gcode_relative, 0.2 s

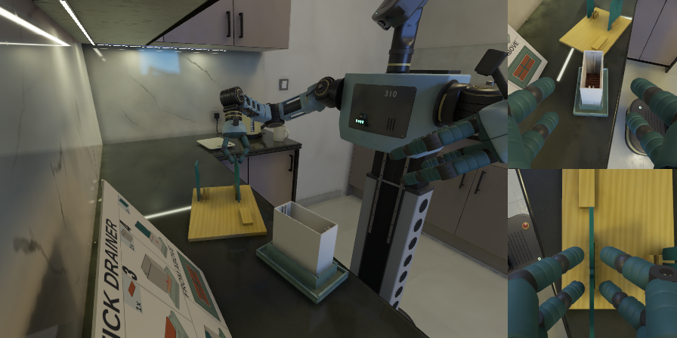R 462 -273 149, 17 42 -89, 92 -38 0, 13, tips 19 -15 131, 19 15 131, -19 14 131, -19 -16 131. L 475 294 320, 14 -81 -57, -99 -17 0, 66, tips 19 41 131, 19 -41 131, -19 -41 131, -19 41 131. Base. Camera 861 458 437, -51 -78 -36, -84 54 1

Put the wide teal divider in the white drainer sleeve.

T1 G91 G1 X0.0 Y0.2 Z-4.8 A0.0 B0.0 C0.0 S14.5
T2 G91 G1 X0.0 Y0.0 Z0.0 A0.0 B0.0 C0.0 S67.0
